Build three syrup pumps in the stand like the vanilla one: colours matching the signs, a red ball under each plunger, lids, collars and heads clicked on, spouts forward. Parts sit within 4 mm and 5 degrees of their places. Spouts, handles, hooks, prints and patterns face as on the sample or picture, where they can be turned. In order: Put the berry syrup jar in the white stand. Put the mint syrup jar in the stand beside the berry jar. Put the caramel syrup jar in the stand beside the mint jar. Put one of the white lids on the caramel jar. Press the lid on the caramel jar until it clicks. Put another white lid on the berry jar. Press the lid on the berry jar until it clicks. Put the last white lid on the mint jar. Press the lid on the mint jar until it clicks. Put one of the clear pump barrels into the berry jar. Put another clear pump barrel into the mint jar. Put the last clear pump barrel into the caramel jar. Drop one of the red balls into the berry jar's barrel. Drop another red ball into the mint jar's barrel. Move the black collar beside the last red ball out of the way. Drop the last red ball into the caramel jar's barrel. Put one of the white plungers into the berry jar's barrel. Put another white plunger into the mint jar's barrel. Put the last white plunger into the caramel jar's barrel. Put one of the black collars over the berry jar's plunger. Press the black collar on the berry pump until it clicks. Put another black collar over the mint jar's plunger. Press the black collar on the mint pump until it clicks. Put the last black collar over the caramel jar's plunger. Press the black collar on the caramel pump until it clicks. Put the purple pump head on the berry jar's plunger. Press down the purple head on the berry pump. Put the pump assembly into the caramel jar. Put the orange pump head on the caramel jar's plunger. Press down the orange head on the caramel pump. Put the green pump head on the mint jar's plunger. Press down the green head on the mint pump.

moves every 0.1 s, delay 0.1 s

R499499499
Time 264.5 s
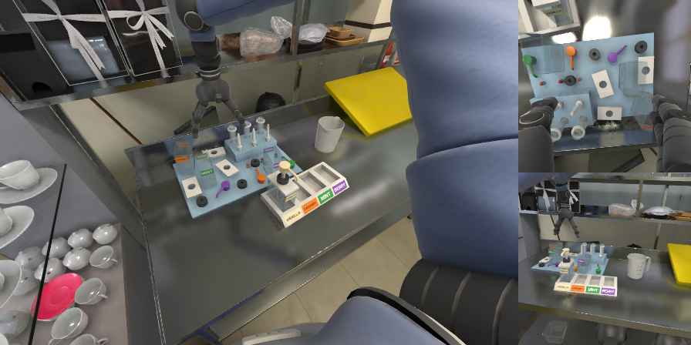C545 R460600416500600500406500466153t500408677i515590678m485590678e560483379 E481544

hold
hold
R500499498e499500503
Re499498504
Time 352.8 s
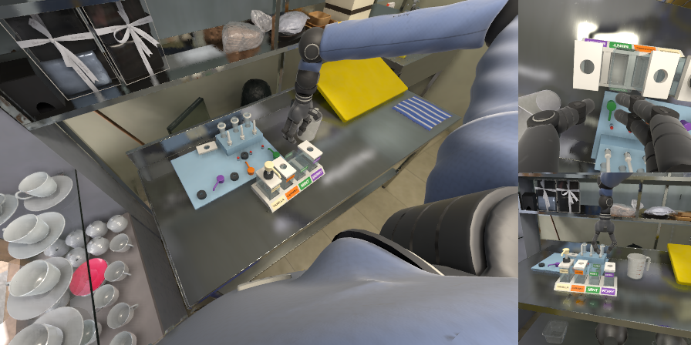C554 R535651418500600500427501432034t500471677i515528678m485528678e629532377 E476553

R444497509500487500500
R444497508500487501500
R443498508500487501500e451496522
R444498509501487500500e450494520
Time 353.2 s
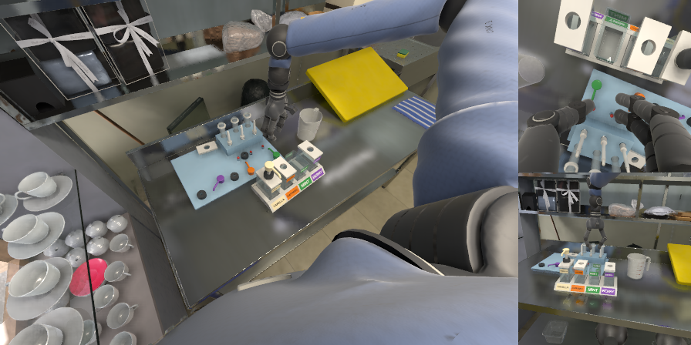C554 R512650422500600500441500419034t500471677i515528678m485528678e608529388 E476553

R443497509501487500500e446497519
R444497509501487501500e449499516
R444498509501487501500e448500514
R445498508500487501500e446501512
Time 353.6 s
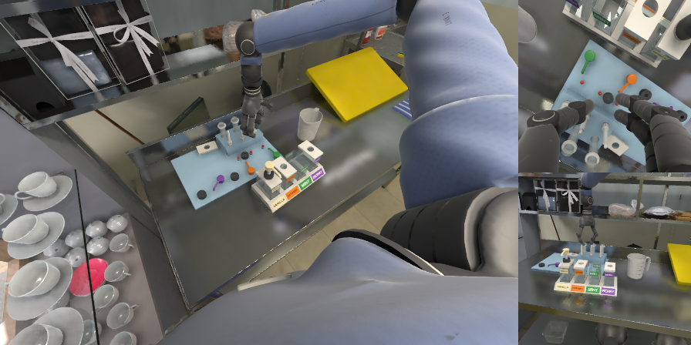C554 R489650426501600500457500410034t500471677i515528678m485528678e586526396 E476553

R445498508500487500500e446502510
R444498509501487500500e444502508
R443499509501487501500e445500505
R444502509501487501500e445503503
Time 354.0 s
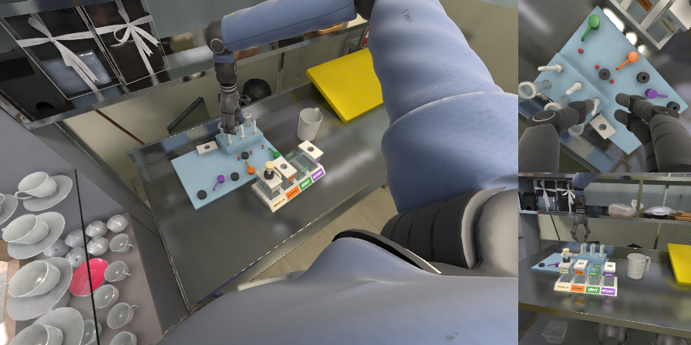C554 R469650429501600499473500404034t500471677i515528678m485528678e563525400 E476553

R447506508501487500500
R451512507501488500500
R457519506501489501500
R464525506501490501500
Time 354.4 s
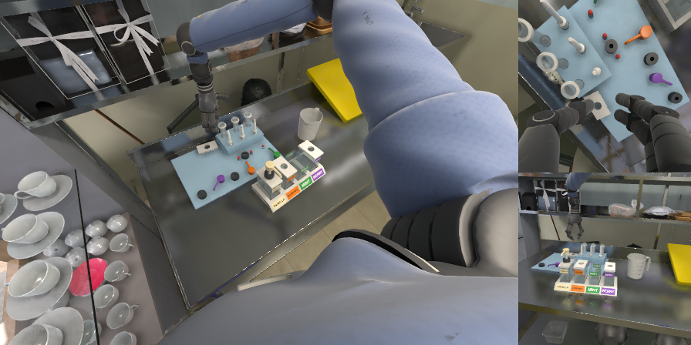C554 R444653434501600500494500400034t500471677i515528678m485528678e540527400 E476553

R470531505501490500500
R478537503501491500500
R484541502501492501500e474527498
R491541501501495501500
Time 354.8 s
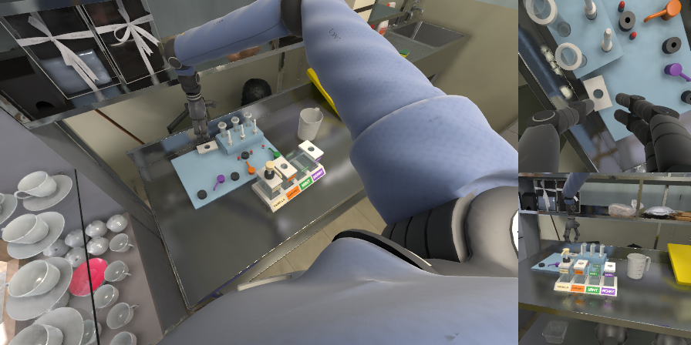C554 R431665436501600499508499400034t500471677i515528678m485528678e524535399 E476553

R496537499501497501500
R499527499
R500515499
R500505499
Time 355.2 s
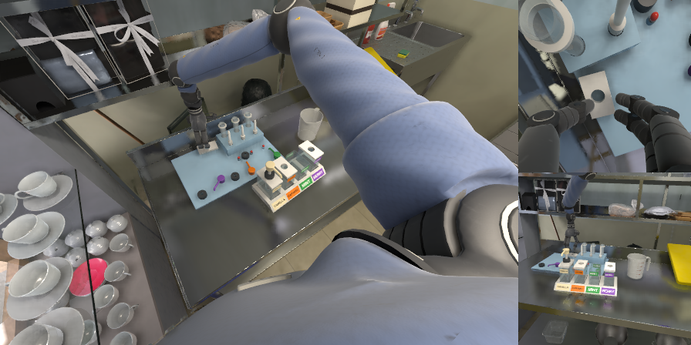C554 R428681437500600500514500401034t500471677i515528678m485528678e519545399 E476553

R500502498
hold
hold
hold
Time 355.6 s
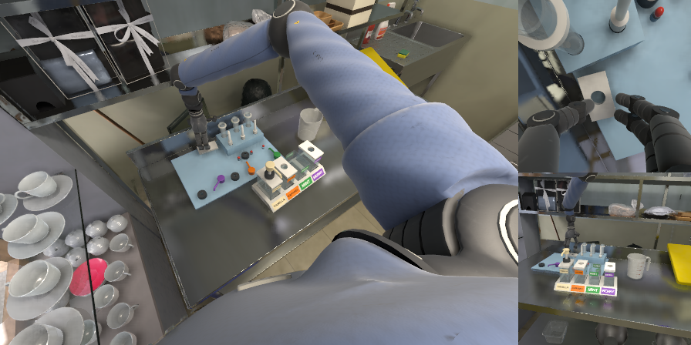C554 R428683437500600500514500401034t500471677i515528678m485528678e519546399 E476553

hold
hold
hold
R500498498
R500497498
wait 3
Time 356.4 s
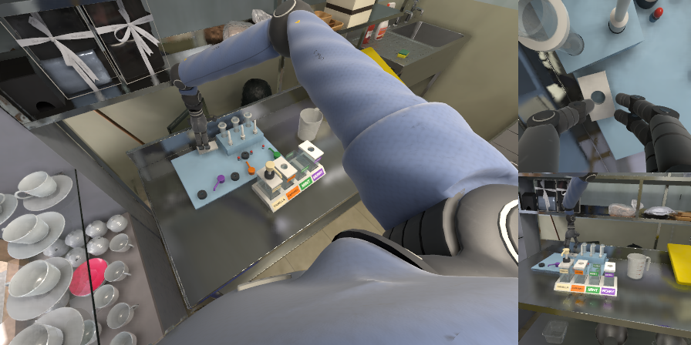C554 R428683437500600500514500401034t500471677i515528678m485528678e519546399 E476553

R500501495
R500504492
R500506490
R500507491
R500509493
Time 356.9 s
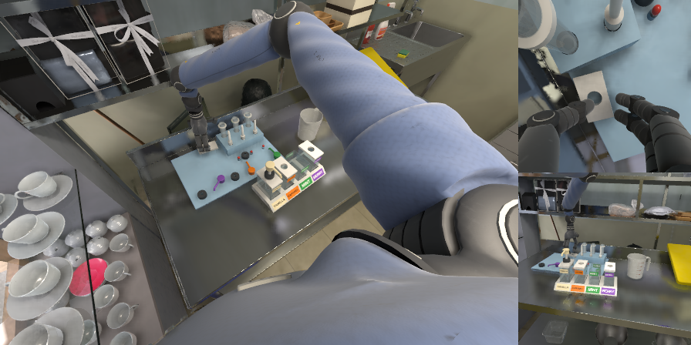C554 R428685435500600500514500401034t500471677i515528678m485528678e520547399 E476553

R500511497
R499512498
R498511497
R496507494
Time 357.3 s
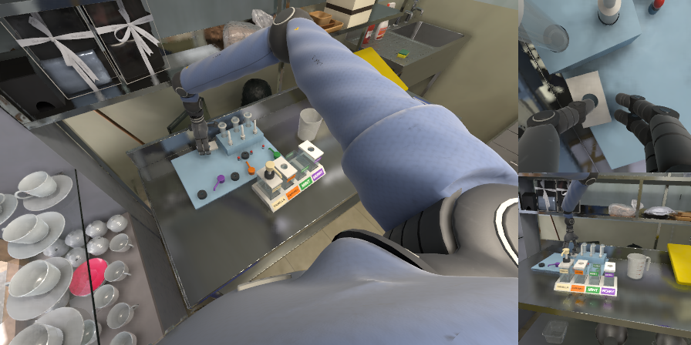C554 R428689433500600500514500401034t500471677i515528678m485528678e519550399 E476553

R494501491
R492498488
R492498487
R492499488
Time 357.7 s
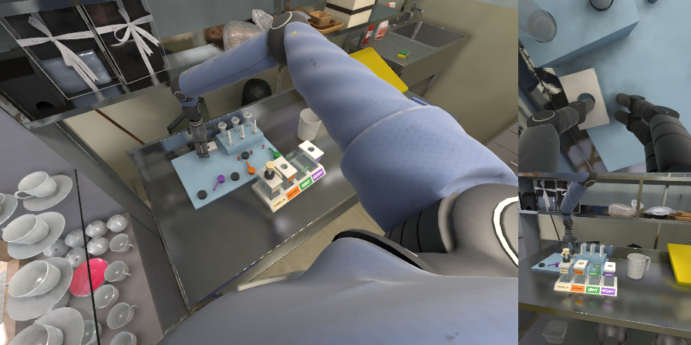C554 R426692430500600500514500401034t500471677i515528678m485528678e518552399 E476553

R491498488
R491498488e490501498
R492498488
R493497490
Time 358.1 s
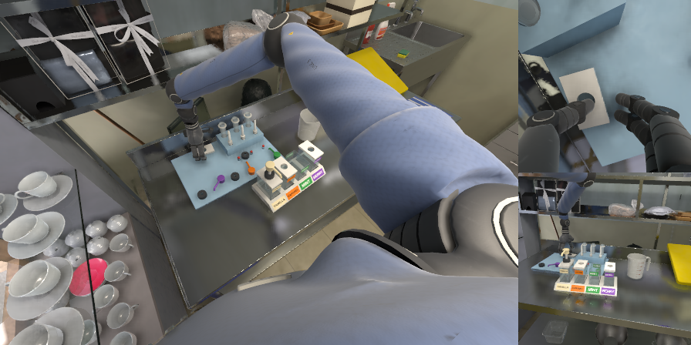C554 R423692426500600500513500401034t500471677i515528678m485528678e516552398 E476553

R495495492
R497492496
R499490498
R500493499
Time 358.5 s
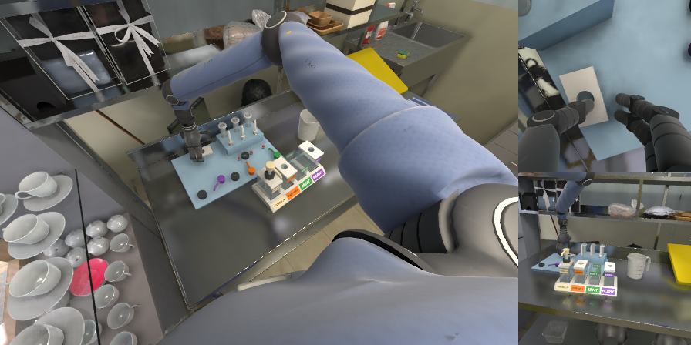C554 R421690423500600500514500401034t500471677i515528678m485528678e515551398 E476553

hold
R500499499
hold
R500498499t500496500i500504500m500504500
R500493500t500487500i500513500m500512500
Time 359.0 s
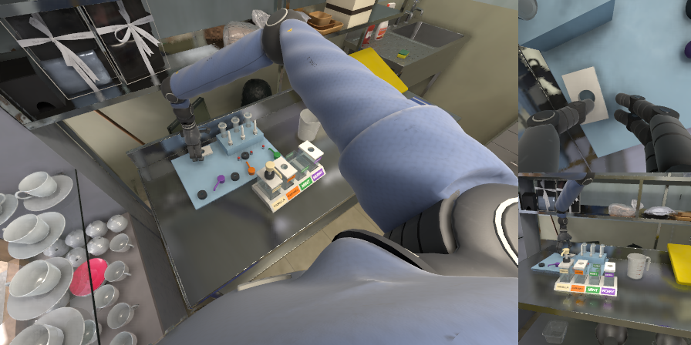C554 R421689423500600500514500401034t500471677i515528678m485528678e515550398 E476553

R499489502500501499500t500479500i500520500m500520500
R499489504500506499500t500475500i500525500m500525500
R499492503500511500500t500473500i500527500m500528500
R500495503500516500500t500474500i500528500m500528500
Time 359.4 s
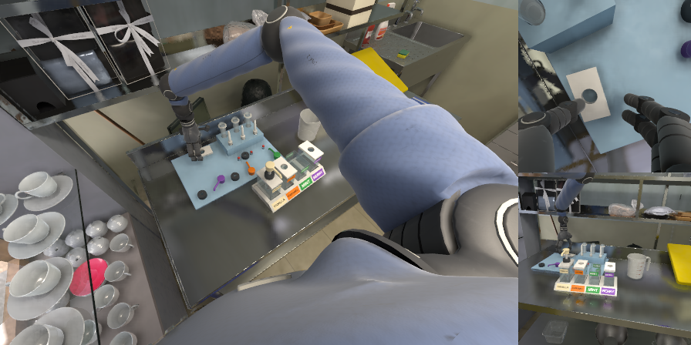C554 R421686424500600500510500401072t500452677i515546679m485546678e515549398 E476553

R500496501500519500500t500481500
R500497501500520500500i500511499
R500497501500520500500
R500496501500520500500e499506500
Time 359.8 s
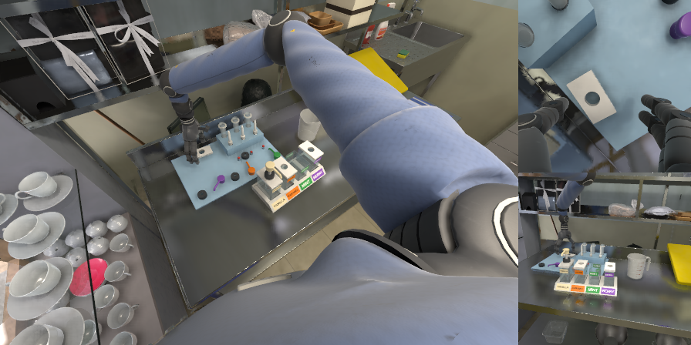C554 R421685426500600500485500401124t500426677i515573679m485572678e517551398 E476553

R500496501500520500500
R499496501501520500500
R499496501501519500500
R500497500500519500500
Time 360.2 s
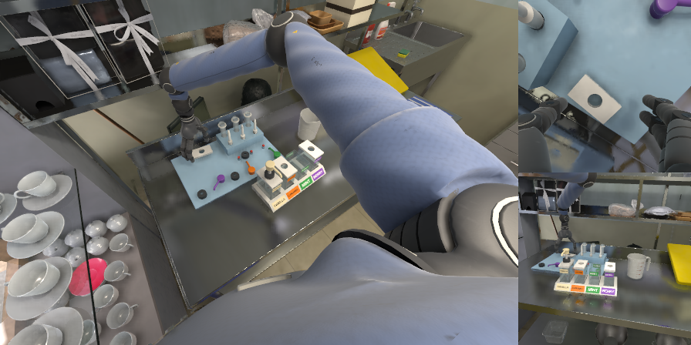C554 R421683427500600500457500410126t500425677i515574678m485573678e518552399 E476553

R500497501500520500500
R500497501500520500500
R499497500500520500500
R499496500500520500500
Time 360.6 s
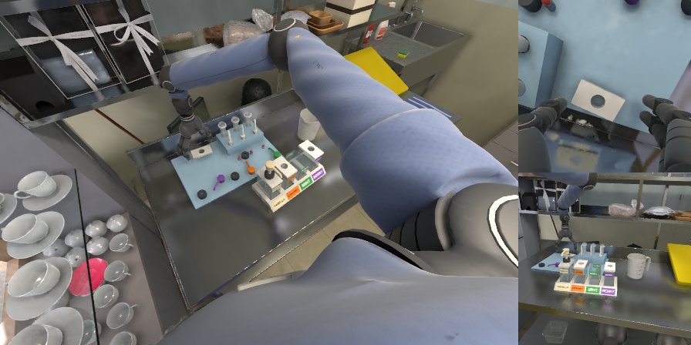C554 R421682428500600500433500426127t500425677i515574678m485573678e519556399 E476553

R499497501500519500500
R500496502500518500500e497504499
R500496503500517500500e494496499
R499497505500511500500e492492498
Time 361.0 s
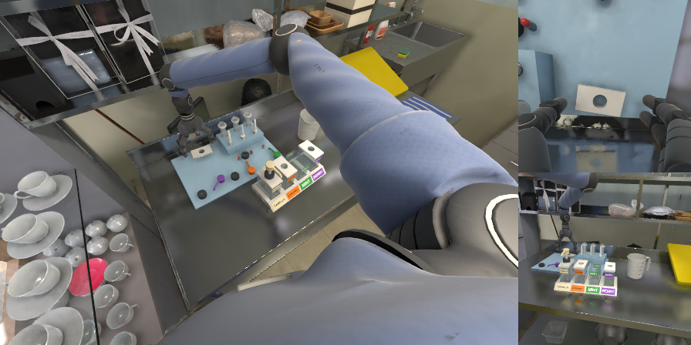C554 R421682429500600500415500447127t500425677i515574678m485573678e520558399 E476553

R499502505e490498498
R499506503e492503498
R500509500
R501506499
